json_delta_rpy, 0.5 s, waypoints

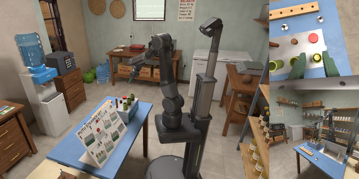R 347 -424 327, 38 -23 -89, -51 -86 0, 32. Base. Camera 368 1012 998, -3 -88 -47, -100 6 -4

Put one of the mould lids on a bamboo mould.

{"arm": {"position": {"x": 119.6, "y": -72.8, "z": -145.0}, "rotation": {"roll": 1.4, "pitch": 1.7, "yaw": -3.2}}}
